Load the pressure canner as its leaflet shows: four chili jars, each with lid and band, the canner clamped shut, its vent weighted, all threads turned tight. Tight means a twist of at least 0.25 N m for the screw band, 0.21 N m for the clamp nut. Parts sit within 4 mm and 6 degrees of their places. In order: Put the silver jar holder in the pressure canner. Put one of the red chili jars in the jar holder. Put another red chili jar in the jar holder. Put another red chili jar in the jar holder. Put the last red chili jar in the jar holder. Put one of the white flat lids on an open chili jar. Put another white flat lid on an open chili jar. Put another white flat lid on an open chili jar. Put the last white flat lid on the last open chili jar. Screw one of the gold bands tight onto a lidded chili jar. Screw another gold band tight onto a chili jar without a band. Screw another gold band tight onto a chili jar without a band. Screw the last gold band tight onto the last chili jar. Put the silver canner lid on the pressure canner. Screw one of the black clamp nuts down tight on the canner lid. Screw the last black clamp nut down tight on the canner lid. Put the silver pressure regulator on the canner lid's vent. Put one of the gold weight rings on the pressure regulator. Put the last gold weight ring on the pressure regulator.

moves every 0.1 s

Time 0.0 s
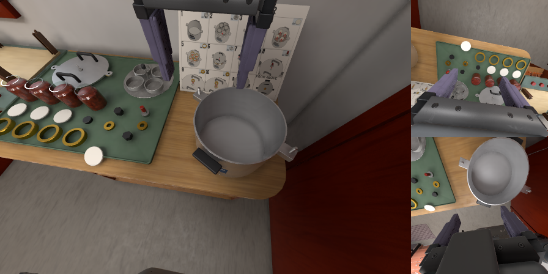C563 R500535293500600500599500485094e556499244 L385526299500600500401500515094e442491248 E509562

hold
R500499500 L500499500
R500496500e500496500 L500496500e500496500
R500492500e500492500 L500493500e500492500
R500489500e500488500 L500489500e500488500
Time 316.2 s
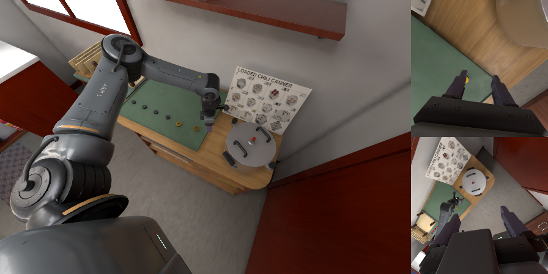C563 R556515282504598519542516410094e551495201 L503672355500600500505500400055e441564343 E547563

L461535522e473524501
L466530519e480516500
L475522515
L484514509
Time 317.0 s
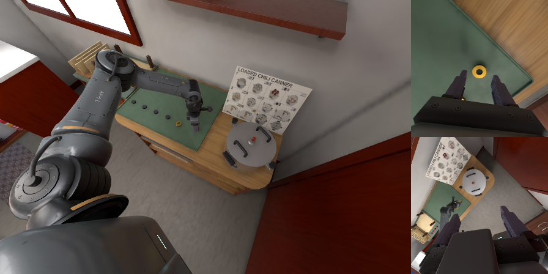C563 R556515282504598519542516410094e551495201 L485687365500600500505500400055e430573343 E547563

hold
L500500500
L500505500
L500513501
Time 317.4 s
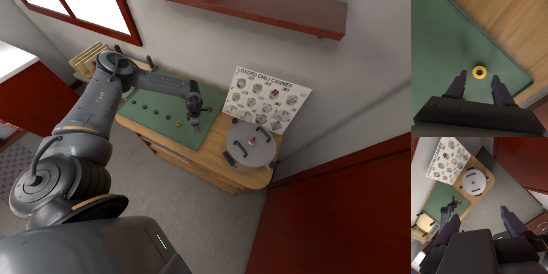C563 R556515282504598519542516410094e551495201 L485689365500600500505500400055e431573343 E547563

L500518500
L500518500
L501513500
L500508500
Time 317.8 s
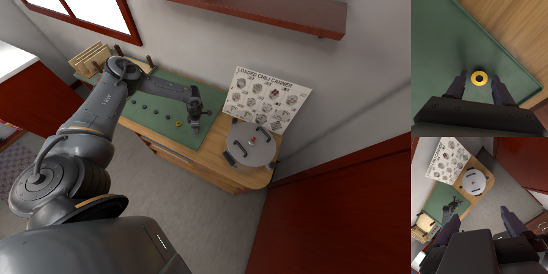C563 R556515282505598519542516410094e551495201 L486696365500600500505500400055e434577343 E547563

L500504501
L500502500
hold
hold
L500500500500501500460
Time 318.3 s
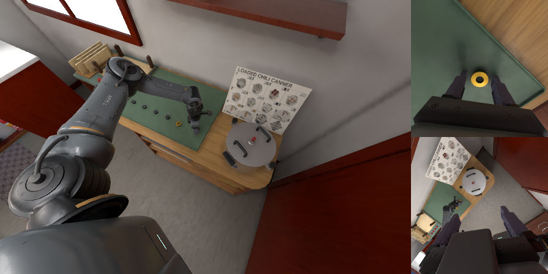C563 R556515282504598519542516410094e551495201 L486696365500600500505500400055e434578343 E547563

L500500500500501500460
L500500500500500500460
L500500500500500500460
L500500500500500500461
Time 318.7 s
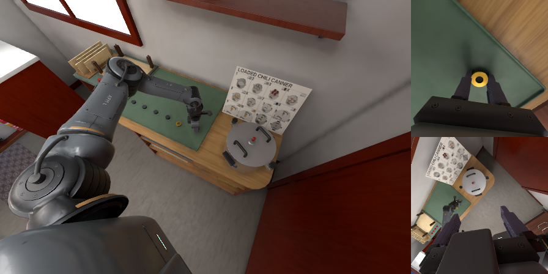C563 R556515282504598519542516410094e551495201 L486696365500600500504500400035e434578343 E547563

hold
L500498499
L503491498
L508482496
L518471491
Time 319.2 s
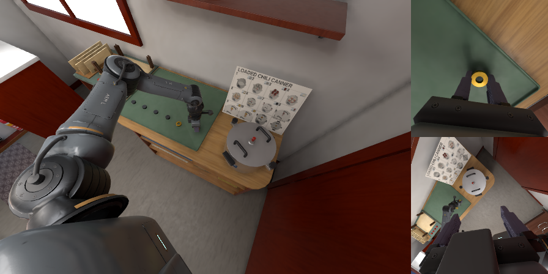C563 R556515282504598519542516410094e551495201 L487692364500600500504500400035e433576343 E547563

L527464484
L535459480
L538458478
L541458478
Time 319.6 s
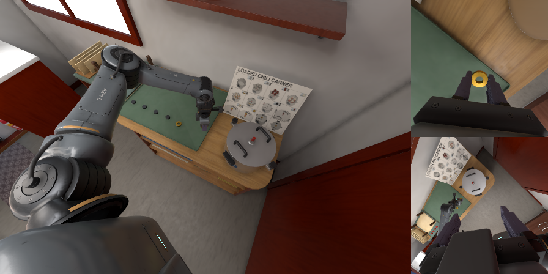C563 R556515282504598519542516410094e551495201 L501675356500600500504500400034e438569343 E547563

L541459477e530481497
L541460476e531480496
L541461476e532481494
L543462476e535477491
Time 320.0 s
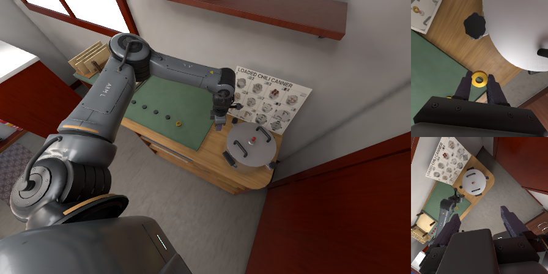C563 R556515282504598519542516410094e551495201 L520657346500600500504500400034e452560342 E547563

L544463475e541473486
L546467474e542477483
L547473473e543478479
L548482472e546483475
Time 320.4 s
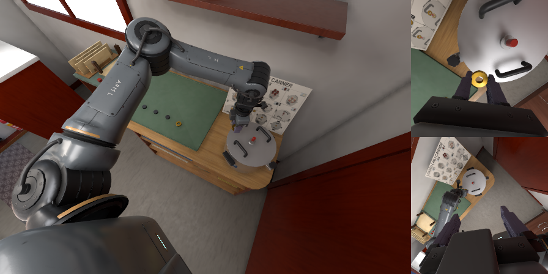C563 R556515282505598519542516410094e551495201 L540642334500600500504500400034e470549334 E547563

L547490474
L538498478
L527501484
L516502491
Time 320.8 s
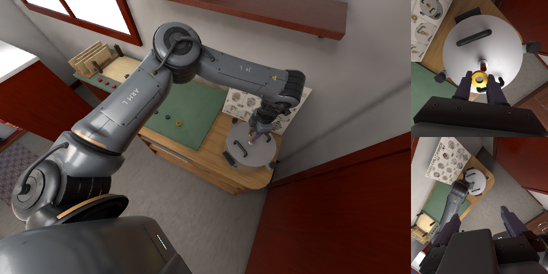C563 R556515282505598519542516410094e551495201 L556640325500600500504500400034e486549325 E547563

L509501496
L503501499
hold
L500500500
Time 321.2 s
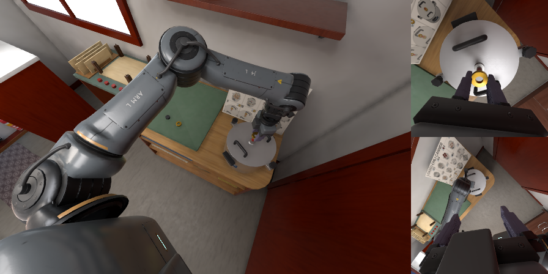C563 R556515282504598519542516410094e551495201 L559641323500600500504500400034e488549324 E547563

hold
L500500500
L500505500
L501511501
L501511500
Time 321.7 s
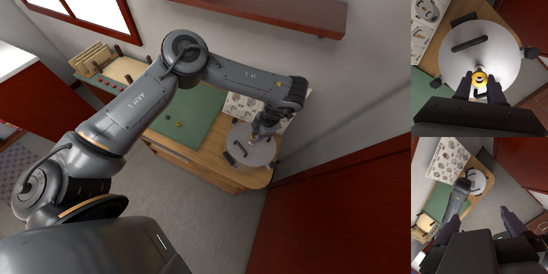C563 R556515282504598519542516410094e551495201 L559644324500600500504500400034e489551324 E547563

L500508500
L500506501
L500505500
L500502500
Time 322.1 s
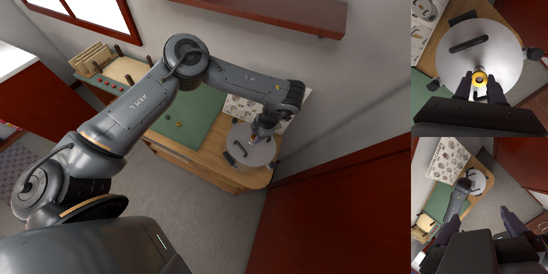C563 R556515282504598519542516410094e551495201 L559646323500600500504500400034e489553324 E547563

hold
hold
L500506500
L500512500
L500515500
